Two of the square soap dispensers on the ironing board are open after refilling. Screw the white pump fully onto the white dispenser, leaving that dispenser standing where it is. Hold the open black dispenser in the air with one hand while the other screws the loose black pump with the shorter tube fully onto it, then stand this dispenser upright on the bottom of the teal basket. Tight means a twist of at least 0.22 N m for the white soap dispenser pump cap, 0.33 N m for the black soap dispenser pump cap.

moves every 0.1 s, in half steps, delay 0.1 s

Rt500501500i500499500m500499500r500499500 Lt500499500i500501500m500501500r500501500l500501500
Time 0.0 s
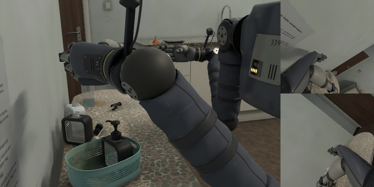C516 R526531522424493436436497576096t515488623i521606624m504606625r487607622l472604602e579594479 L477513380506498600600499494096t515512623i521394624m504394625r487393622l472396602e553574324

R495498503493492499500t500509501i500491501m500491500r500491500l500493504 Lt500491501i500509501m500509500r500509500l500507504
R486494507481480498500t500512501i500487501m500488500r500488500l500491505 Lt500488501i500513501m500512500r500512500l500508504
R476490510469468496500t500515501i500487501m500488500r500488500l501491504 Lt500485501i500513501m500512500r500512500
R468488512461460495500t500513500i500488500m500488500r500488500l501490504 Lt500489500i500510500m500512500r500511500l501507503
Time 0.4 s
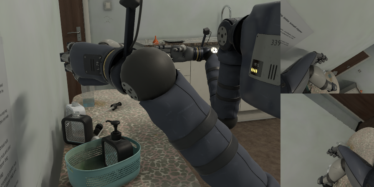C516 R523529523436482425423510563074t515503625i521590626m504593625r488593622l472594607e579593485 L477513380506498600600499494074t515497625i521409626m504407625r488407622l472404606e553574324

R466488513456454493500t500512500i500489500m500488500r500488500l500492502 Lt500490500i500504500m500503500r500507500l501506503
R464488514454452494500t500513500i500490500m500488500r500488500l500486501 Lt500497500i500501500m500503500r500503500l500506502
R464488512454452494500t500501500i500495500r500493500l500492500 Lt500491500i500504500m500503500r500502500l500504501
R463488510453450493500t500509499i500496499m500498499r500495500l500495500 Lt501482499i500509500m500506500
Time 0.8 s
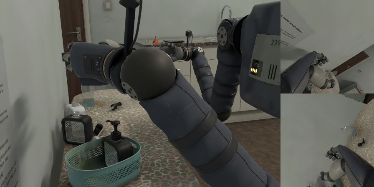C516 R517525525461460417409528530051t515514625i521580626m504580625r488580622l473581609e575589497 L477513380506498600600499494063t515490625i521413626m504412625r488412622l473414610e553574324

R463486508453450493500t500502500i500496500m500496500r500496500l500497500 Lt500499500i500501500m500501500
R463486508454452494500t500503500m500496500e460484523 Lt500509500i500497500l499498499
R463486508454452494500t501508499i500495500m500497500e456486516 Lm500499500
R463486508454452494500t501521496i500488498m500495499 Ll500498499
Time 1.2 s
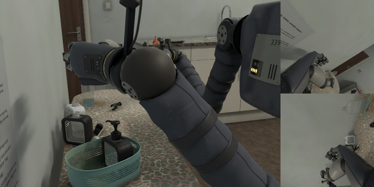C516 R510521527489433427408535483042t515519624i521575626m504576625r488576622l473578609e567585502 L477513380506498600600499494062t515490625i521414626m504414625r488413622l473416611e553574324

R464488505453452493500t500504500i500497500m500498500 Ll500498499
R466486504453452493500t499492501i500504500m500500501
R466488500452452494500i500507501m500502501
R465492498450456490500 Ll499496499
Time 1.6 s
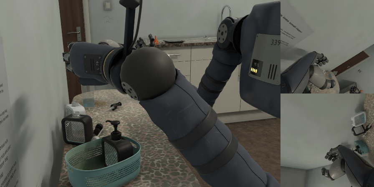C516 R503518529507411454424525440039t515521624i521574625m504575626r488576622l473578609e559583502 L477513380506498600600499494064t515492624i521414626m504414625r488413622l474417611e553574324

R460502489448464482500
R459512478448472473500
R460520471447476467500
R459522469445480463500
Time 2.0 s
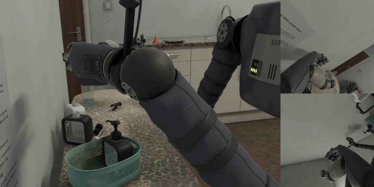C516 R494519527495400494444508417042t515519624i521575626m504575626r488576622l473578609e559589491 L477513380506498600600499494064t515492624i521414626m504414625r488413622l474416611e553574324

R459522469445482463500
R460522471447482462500
R460520471447480462500
R460518471447480462500
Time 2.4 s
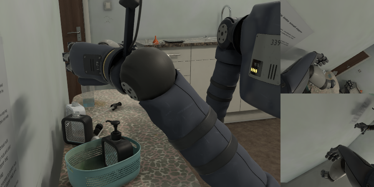C516 R483524522466411530456487411042t515519624i521575626m504575626r488576622l473578609e567594477 L477513380506498600600499494064t515492624i521414626m504414625r488413622l474416611e553574324

R458516472447480462500 L503514492496496500500
R459516474447480462500 L505536479488490499500
R459516474445480463500 L508552471484484499500
R458514475447480462500 L508558469479482499500
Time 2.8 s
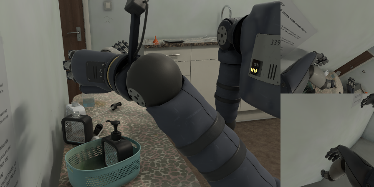C516 R473529517438443554462462416042t515519624i521575626m504575626r488576622l473578609e577595476 L478520377499505600600498501064t515492624i521414626m504414625r488413622l474416611e559576321

R457512477447480462500 L508560469479484499500
R458512479446480465500 L507562469479484499500
R457514477446480465500 L507562469479482499500
R454514477447480462500 L508562469479482499500
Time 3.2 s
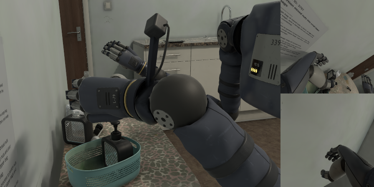C516 R462534511418492557460439432042t515519624i521575626m504575626r488576622l473578609e584586501 L479535369484522596599499517064t515492624i521414626m504414625r488413622l474416611e569579315

R456516467448484457500 L508562469481482498500
R459520451451488453500 L507562469481484498500
R465522433455496449500 L505558470481484498500
R470524416458502445500 L506554472481484498500
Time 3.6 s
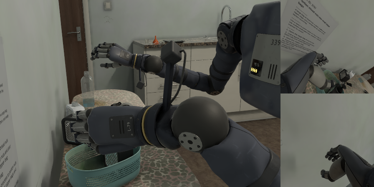C516 R454540501419534547444434450042t515519624i521575626m504575626r488576622l473578609e573565528 L480547363474534590596501528064t515492624i521414626m504414625r488413622l474416611e579582313

R474528415464504444500 L504544478486488498500
R475528421467504445500 L503532485488492499500
R474528423466504448500e382498455 L502520490493494499500
R473528417463504445500e381516427
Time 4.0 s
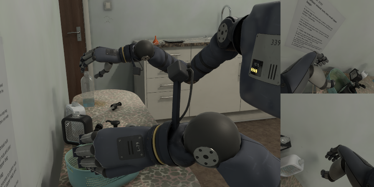C516 R450548483443574535418452468042t515519624i521575626m504575626r488576622l473578609e547558525 L481555359468542585594503534064t515492624i521414626m504414625r488413622l474416611e584583312

R472530411462502443500e383512414 L502502499
R470528412464502444500e395504410
R472526420467504449500 L500500500
R477522433472504458500
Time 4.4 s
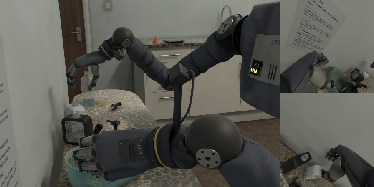C516 R445556461484598511403486480042t515519624i521575626m504575626r488576622l473578609e525560506 L481556358467542585594503535064t515492624i521414626m504414625r488413622l474416611e585583312

R483520450477502469500
R489514465484502479500
R493508479491502487500
R496504488495500494500
